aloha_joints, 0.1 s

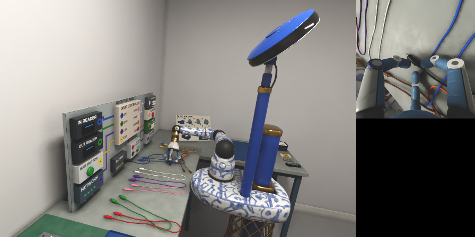R joints 91 96 91 101 116 -87 -80, 415 -178 17, -1 53 -85, 0 -85 -53, 24, tips 0 -19 133, 17 10 132, -17 10 132. Torso joints 573. Base. Camera 137 1055 663, 19 -95 -24, -97 -22 8
[1.581, 1.673, 1.595, 1.770, 2.030, -1.521, -1.392, 0.17, 0.000, -0.019, 0.133, 0.017, 0.010, 0.132, -0.017, 0.010, 0.132, 0.573, 0.000, 0.000, 0.000]

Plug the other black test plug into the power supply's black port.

[1.582, 1.680, 1.585, 1.772, 2.020, -1.511, -1.396, 0.17, 0.000, -0.020, 0.133, 0.018, 0.010, 0.133, -0.018, 0.010, 0.133, 0.573, 0.000, 0.000, 0.000]
